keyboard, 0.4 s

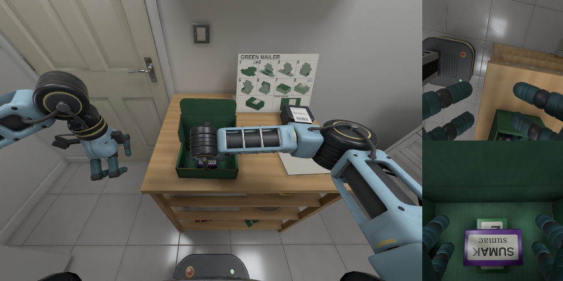R -14 446 340, 2 87 50, 100 0 -4, 97, tips 19 -57 131, 19 57 131, -19 57 131, -19 -56 132. L -258 351 229, 0 100 0, -18 0 98, 38, tips 19 27 111, 19 -27 112, -19 -27 111, -19 27 112. Base. Head 0 47. Camera 502, 0 73 68, 100 0 0

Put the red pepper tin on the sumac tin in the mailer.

R> d16 r53 s32 k4 L> x1
